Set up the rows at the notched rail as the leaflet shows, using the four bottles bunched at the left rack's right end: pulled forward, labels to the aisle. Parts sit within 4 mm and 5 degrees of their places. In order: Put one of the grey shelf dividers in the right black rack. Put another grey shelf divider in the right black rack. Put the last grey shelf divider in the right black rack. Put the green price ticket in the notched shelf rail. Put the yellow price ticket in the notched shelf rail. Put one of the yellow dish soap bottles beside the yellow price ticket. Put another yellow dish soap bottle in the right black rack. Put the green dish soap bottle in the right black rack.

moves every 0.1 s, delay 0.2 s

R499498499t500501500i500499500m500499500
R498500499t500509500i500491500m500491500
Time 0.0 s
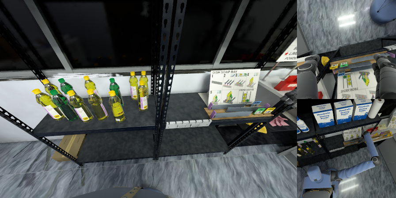C543 R697585334500600500402500521152t500408677i515590678m485590678e667475229 E512542

R498501499t500512500i500488500m500488500
R499501499t500511499i500489499m500489499
R499500499t500508499i500490499m500490499
Rt500506500i500489500m500489500
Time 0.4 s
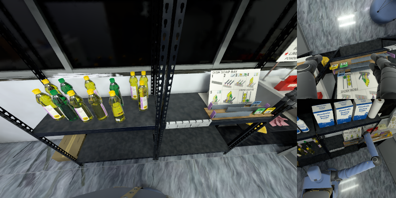C543 R697586334499600500402499521135t500420677i515578678m485578678e667475230 E512542

Rt500506500i500488500m500488500
Rt500506500i500488500m500488500
Rt500507500i500488500m500488500
Rt500508500i500488500m500488500
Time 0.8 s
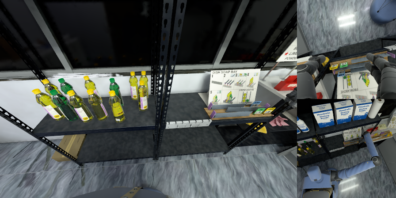C542 R697586334499600500402499521113t500428677i515564678m485564678e667475230 E512542

R498497499t500509500i500488500m500488500
R497496499t500509500i500488500m500488500
Rt500509500i500488500m500488500
Rt500509500i500488500m500488500
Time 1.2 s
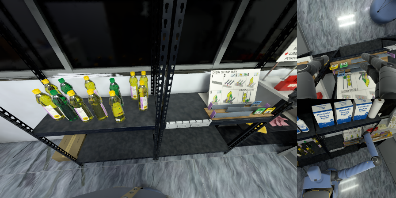C543 R696586334499600500402499521092t500437677i515551678m485551678e667475229 E512542

Rt500510500i500488500m500488500
Rt500510500i500488500m500488500
Rt500512500i500488500m500488500 B502496494
Rt500512500i500488500m500488500 B506489483
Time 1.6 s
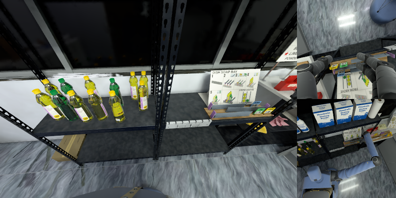C543 R696586334499600500402499521066t500448677i515537678m485537678e667475229 E512542

Rt500512500i500488500m500488500 B511480469
Rt500512500i500494500m500494500 B515472457
Rt500512500i500495500m500495500 B519465447
Rt500513500i500496500m500496500 B521460440
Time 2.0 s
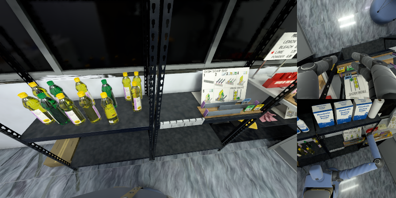C543 R697586334500600500402500521035t500465677i515522678m485522678e669475229 E512542

Ri500499500m500499500 B521458436
Rt500505498i500494498m500494498 B521459437
Rt500502500i500499500m500499500 B519462442
Rt500504499i500497499m500497499 B517467451
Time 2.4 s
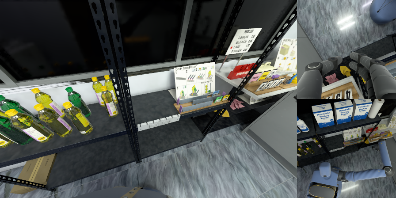C543 R696586334499600500402499521020t500477677i515519678m485519678e664475232 E512542

Rt500509497i500495498m500495498 B513475462
Rt500501501i500501501m500501501 B509484475
Rt500500501i500500501m500500501
Rt500496502i500503502m500503502
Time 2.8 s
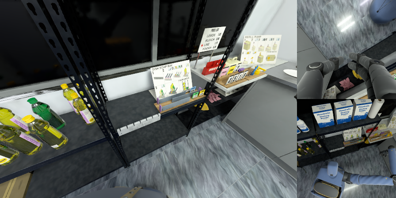C542 R695586334499600500402499521009t500483675i515515677m485515677e666475229 E512542

Rt500499500
hold
Ri500501500m500501500
hold
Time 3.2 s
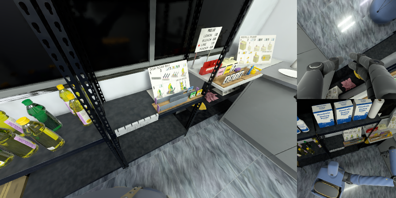C543 R696586334500600500402500521015t500480676i515517678m485517678e668475229 E512542

hold
hold
R498498499
hold
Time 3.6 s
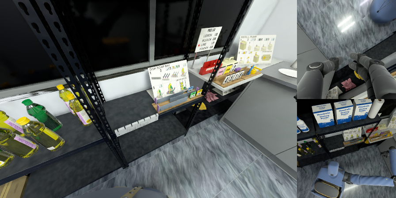C543 R696586334499600500402499521015t500480676i515518678m485518678e667475229 E512542

R500499498
R500498498
hold
R499497497501501501500
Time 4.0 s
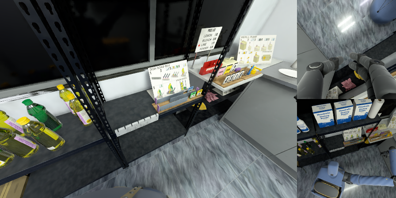C543 R696586334499600500402499521015t500480676i515518678m485518678e667475229 E512542

R500498496
R501498495
R500498496501501500500
R500497496501501501500
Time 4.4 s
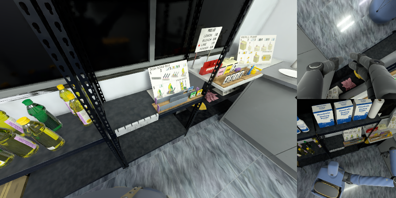C542 R697586333498600501402498522015t500480676i515518678m485518678e668476227 E512542

R501497494501501501500
R501497494501502501500
R501498494501502501500
R501498494501501502500
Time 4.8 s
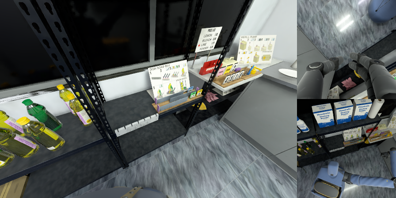C542 R698586331497600502403497524015t500480676i515518678m485518678e669477224 E512542

R501498493502501502500e503504493
R501498492502502501500e503504492
R501498492502502501500
R501498492502502502500
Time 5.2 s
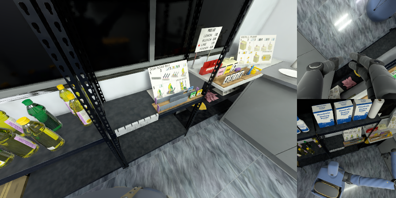C542 R699586328495600505404494526015t500480676i515518678m485518678e670478220 E512542

R501499492501502503500
R501499492501502503500
R501499492502502502500
R500500491503502502500
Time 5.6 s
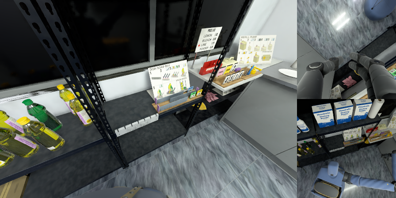C542 R700586325491599507405489528015t500480676i515518678m485518678e672481215 E512542

R500500491502502503500
R500500492502502503500
R500501492502502503500e505510489
R499501492502502503500e505511488
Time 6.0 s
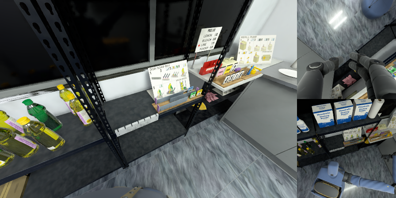C542 R700586323488599510406485530015t500480676i515518678m485518678e674485210 E512542

R498501492503502503500e506513488
R498502492503502504500
R498502493503502504500
R497503494503502504500
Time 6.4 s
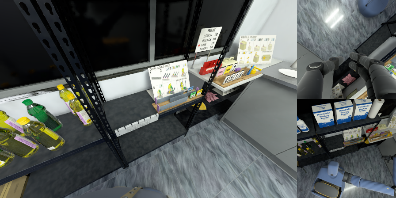C542 R700588319483597515408479533015t500480676i515518678m485518678e677491202 E512542

R496503494503502504500
R496503495502502505500
R495504495502502505500
R494504496503502505500
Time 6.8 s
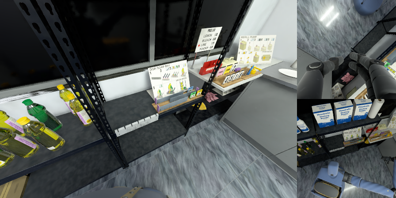C542 R699589318478596520410473534015t500480676i515518678m485518678e678496197 E512542

R493504496504501505500
R493505498503501505500
R492505499503501505500
R490505500503501505500
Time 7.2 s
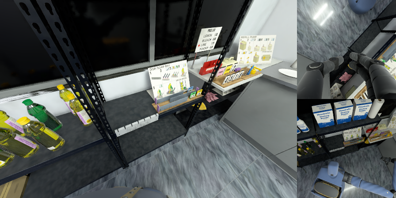C542 R697592317471592525414463535015t500480676i515518678m485518678e681506191 E512542

R489505501503500505500
R489505502503500506500
R488505503504500506500
R487505504504500506500
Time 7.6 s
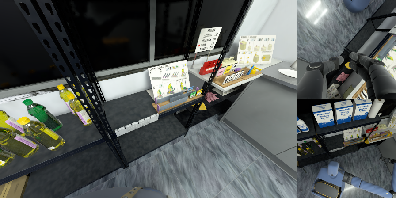C542 R693595317464589529417455534015t500480676i515518678m485518678e684514188 E512542

R485504505504500506500e506527498
R485503507504499506500e507530501
R483504508504499506500e506528502
R482503509503499506500e506527503
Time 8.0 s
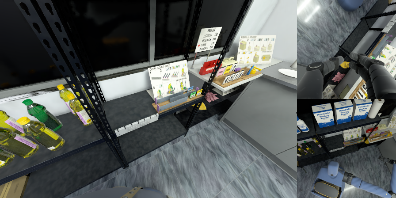C542 R687597320456583534421446531015t500480676i515518678m485518678e686525186 E512542

R481502510503498506500e506527505
R480501512504498506500e505526506
R479502512504498506500e504527508
R478500513504497506500e505527508
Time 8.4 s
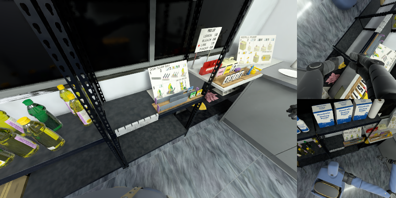C542 R681598324450578536425439527015t500480676i515518678m485518678e687533187 E512542

R477499515504497506500e505528511
R476497516504497506500e504526513
R474496516503497506500e504525514
R473495517503496505500
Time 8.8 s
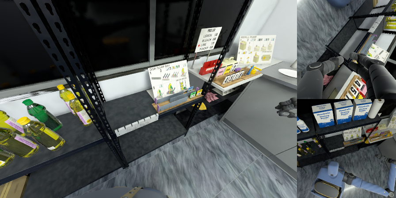C542 R670599331441571539430431519015t500480676i515518678m485518678e690547191 E512542

R472494517504496505500
R471492518504496505500e502520516
R470491518504495505500e503519520
R469490519504495505500e503519522
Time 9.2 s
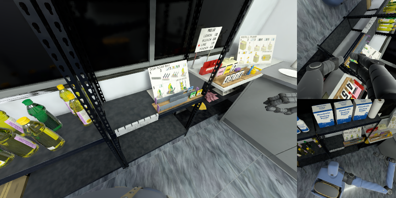C542 R659596339434564538435425512015t500480676i515518678m485518678e691556198 E512542

R469488519503495505500e501516523
R468487518503494505500e501516526
R466485518504494504500e501515526
R465485518504494504500e500514526
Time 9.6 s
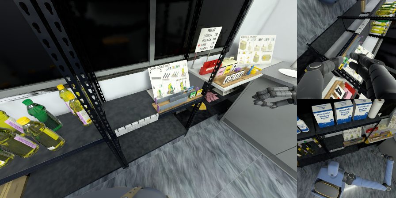C542 R648593346427559536439421505015t500480676i515518678m485518678e692561205 E512542

R465483517503494504500e499510526
R464482517503493504500e499507529
R463480516503493503500e498507530
R463479515503493502500e497506530
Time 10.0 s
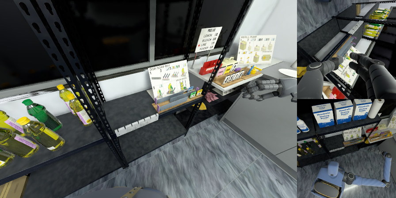C542 R631585354420552531444418494015t500480676i515518678m485518678e692567220 E512542

R462478514503493502500e497504531
R462477513503493502500e496501529
R461477512503493502500e496499529
R461476511503492501500e494498531
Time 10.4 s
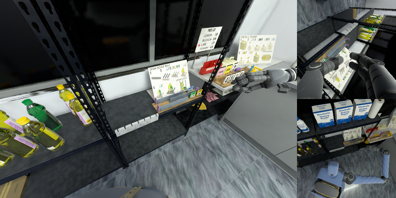C543 R616577360416549524447416485015t500480676i515518678m485518678e690569233 E512542

R461475510503492500500e493496532
R461475508503492500500e494492531
R460475506503493500500e495491530
R460474505503493500500e494490530
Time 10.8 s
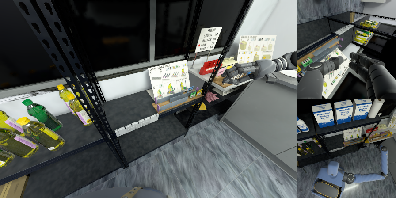C543 R602569364414548517449417477015t500480676i515518678m485518678e689568244 E512542

R460474504503492499500e492487532
R461474502502492498500e491484532
R461474501502493498500e490485529
R461475499502493498500e491482527
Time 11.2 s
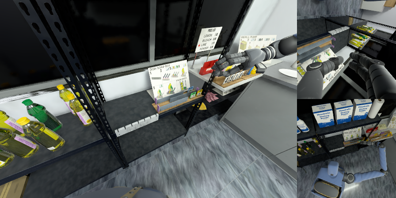C543 R586558367413548509451419468015t500480676i515518678m485518678e686563258 E512542

R462476498502492498500e489480527
R462475497503493497500e490478525
R463476496503493496500e489477525
R463477494502493496500e488476524
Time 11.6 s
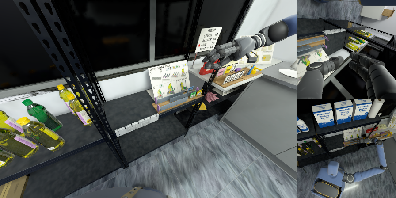C543 R568548366415552501452422460015t500480676i515518678m485518678e680552273 E512542

R463478493502493496500e487474522
R464478492502494496500e487472519
R465479490502494495500e486472519
R466480489502494495500e485474519
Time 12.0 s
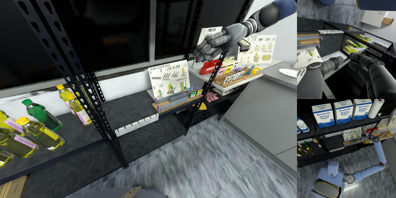C543 R553538363418557494452426453015t500480676i515518678m485518678e675540283 E512542

R467482489502494495500e484471517
R468483489502494495500e485470514
R469483489502495494500e484470514
R470484488502495494500e483470513
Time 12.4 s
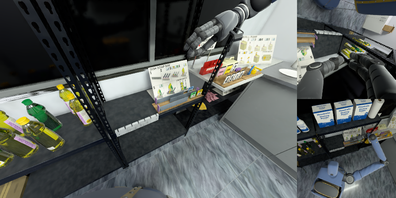C543 R540531359424564488451431446015t500480676i515518678m485518678e668527291 E512542

R471485487502495494500e483468510
R472487486502495493500e484469508
R473487486502496493500e483469507
R474488486502496493500e483469506
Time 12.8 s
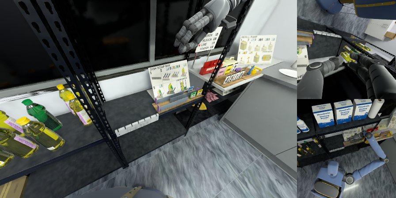C543 R530526355430570485449437442015t500480676i515518678m485518678e662517295 E512542

R475490486502496493500e482469505
R476491487502497493500e482470503
R477492487502497493500e483471501
R478492486503497493500e482470500
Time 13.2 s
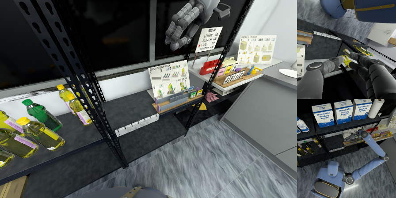C543 R519522349439578484446445437015t500480676i515518678m485518678e651500299 E512542

R480493486502497493500e482471499
R481493486502498493500e482472499
R482494487502498493500e482472497
R482495487502498493500e481472496
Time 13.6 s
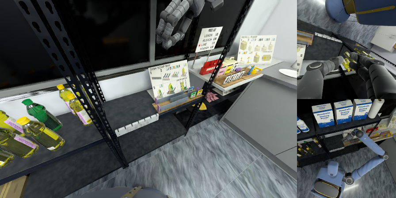C543 R512520344447583484444451433015t500480676i515518678m485518678e645490300 E512542

R483496488502498493500e481474496
R484496488502499493500e482474495
R486497489502499493500e482475494
R487497489502499493500e482476493
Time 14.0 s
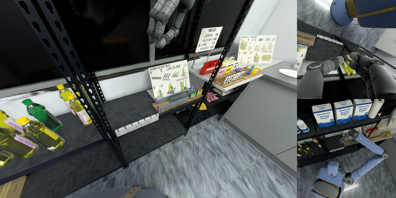C543 R505518339457589485441460430015t500480676i515518678m485518678e634475298 E512542

R487497489502499494500e483477492
R487498489502499494500e483478492
R489498490502500494500e483479492
R490499490502500493500e483479491
